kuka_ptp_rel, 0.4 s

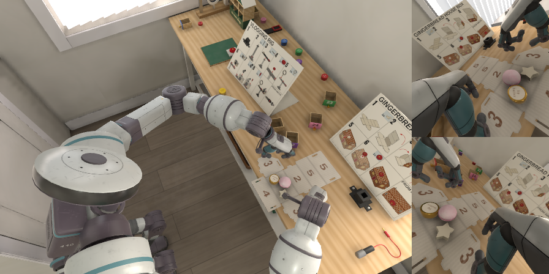R joints 86 38 -40 101 53 -83 15, 810 -174 791, -8 -3 -100, 89 45 -9, 27, tips 24 26 133, 25 91 135, 8 54 93. L joints 99 38 -62 103 54 -78 35, 798 76 792, -9 2 -100, -92 37 10, 26, tips 24 -26 133, 25 -91 135, 9 -54 93. Torso joints 281. Base. Camera 393 -378 1915, 11 52 -85, 94 -34 -9

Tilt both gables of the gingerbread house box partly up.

R: PTP_REL {A1 -1.55, A2 2.27, A3 2.08, A4 -1.39, A5 10.85, A6 4.87, A7 -17.56}
R: GRIP(26.5)
L: PTP_REL {A1 -1.67, A2 3.65, A3 1.37, A4 0.24, A5 9.31, A6 8.81, A7 -17.95}
L: GRIP(26.8)
